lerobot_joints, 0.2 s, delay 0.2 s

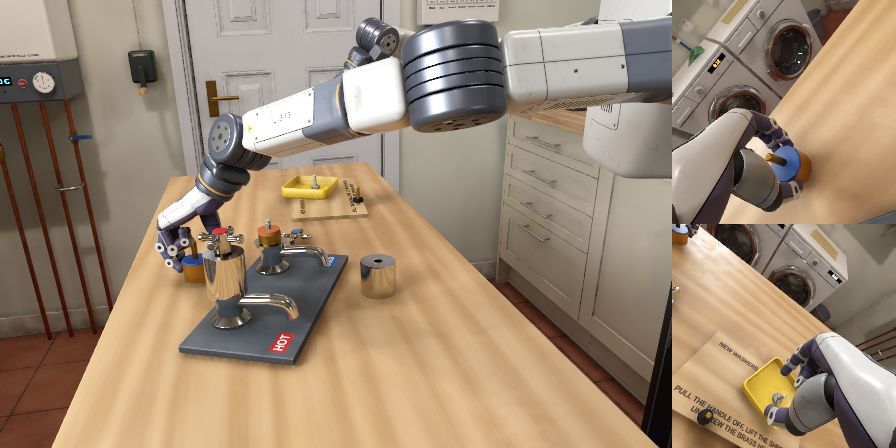R joints 79 51 -71 102 65 -70 34, 611 -207 152, 0 0 -100, 96 29 0, 25, tips 15 19 125, 15 74 125, 7 44 74, -10 41 66, -22 39 59. L joints 90 25 -111 56 78 -42 41, 767 206 30, 0 0 -100, -100 3 0, 35, tips 15 -21 124, 24 -71 125, 6 -71 125, -10 -43 56, -22 -41 51. Torso joints 702. Base. Camera 412 912 368, 17 -92 -35, -99 -16 -4
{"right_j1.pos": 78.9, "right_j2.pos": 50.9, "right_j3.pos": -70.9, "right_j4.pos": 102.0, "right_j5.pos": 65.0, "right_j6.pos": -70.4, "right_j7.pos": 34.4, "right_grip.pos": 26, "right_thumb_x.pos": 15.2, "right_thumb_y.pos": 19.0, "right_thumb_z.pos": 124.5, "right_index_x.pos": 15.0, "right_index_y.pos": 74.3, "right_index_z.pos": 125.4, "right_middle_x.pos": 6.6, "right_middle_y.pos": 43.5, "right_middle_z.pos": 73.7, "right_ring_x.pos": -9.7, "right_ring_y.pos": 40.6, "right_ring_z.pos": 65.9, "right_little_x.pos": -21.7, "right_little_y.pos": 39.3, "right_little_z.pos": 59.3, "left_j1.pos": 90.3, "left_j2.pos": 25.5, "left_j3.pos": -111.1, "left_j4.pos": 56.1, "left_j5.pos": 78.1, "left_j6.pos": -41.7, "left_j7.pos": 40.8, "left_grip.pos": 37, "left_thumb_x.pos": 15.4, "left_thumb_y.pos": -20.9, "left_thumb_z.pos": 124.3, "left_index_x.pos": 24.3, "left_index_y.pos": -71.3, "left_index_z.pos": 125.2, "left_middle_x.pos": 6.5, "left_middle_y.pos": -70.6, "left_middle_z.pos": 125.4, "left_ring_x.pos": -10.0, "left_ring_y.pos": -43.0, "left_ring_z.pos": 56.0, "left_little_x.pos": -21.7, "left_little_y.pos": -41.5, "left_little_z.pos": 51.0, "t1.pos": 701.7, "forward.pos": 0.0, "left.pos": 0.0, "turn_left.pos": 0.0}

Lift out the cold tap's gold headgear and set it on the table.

{"right_j1.pos": 78.9, "right_j2.pos": 50.9, "right_j3.pos": -70.9, "right_j4.pos": 102.1, "right_j5.pos": 65.0, "right_j6.pos": -70.4, "right_j7.pos": 34.4, "right_grip.pos": 26, "right_thumb_x.pos": 15.3, "right_thumb_y.pos": 19.2, "right_thumb_z.pos": 124.5, "right_index_x.pos": 14.9, "right_index_y.pos": 74.4, "right_index_z.pos": 126.0, "right_middle_x.pos": 6.6, "right_middle_y.pos": 43.6, "right_middle_z.pos": 73.5, "right_ring_x.pos": -9.7, "right_ring_y.pos": 40.7, "right_ring_z.pos": 66.1, "right_little_x.pos": -21.3, "right_little_y.pos": 39.2, "right_little_z.pos": 58.7, "left_j1.pos": 89.9, "left_j2.pos": 25.7, "left_j3.pos": -111.1, "left_j4.pos": 56.5, "left_j5.pos": 77.4, "left_j6.pos": -41.3, "left_j7.pos": 41.7, "left_grip.pos": 21, "left_thumb_x.pos": 16.8, "left_thumb_y.pos": -41.5, "left_thumb_z.pos": 119.4, "left_index_x.pos": 22.7, "left_index_y.pos": -60.7, "left_index_z.pos": 122.6, "left_middle_x.pos": 6.3, "left_middle_y.pos": -60.7, "left_middle_z.pos": 122.4, "left_ring_x.pos": -10.2, "left_ring_y.pos": -43.3, "left_ring_z.pos": 55.8, "left_little_x.pos": -20.9, "left_little_y.pos": -40.6, "left_little_z.pos": 51.7, "t1.pos": 701.7, "forward.pos": 0.0, "left.pos": 0.0, "turn_left.pos": 0.0}
